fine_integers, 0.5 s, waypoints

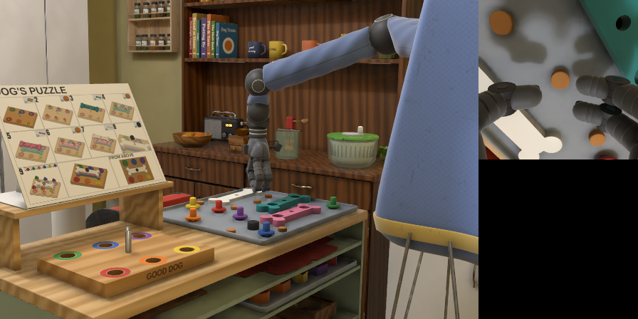R 858 -496 930, 0 0 -100, -80 61 -1, 32, tips 0 -28 159, 15 27 160, -15 26 160. Base. Camera -245 1116 1338, 58 -80 -15, -81 -59 1
85832,-49630,93033,-13941,28148,-90,3192,0,-2797,15871,1517,2650,16016,-1517,2641,16010,0,0,0

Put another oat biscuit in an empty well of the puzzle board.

85750,-49687,88827,-13942,28150,-88,2585,0,-2197,15871,1517,2250,16016,-1517,2241,16010,5,3,0
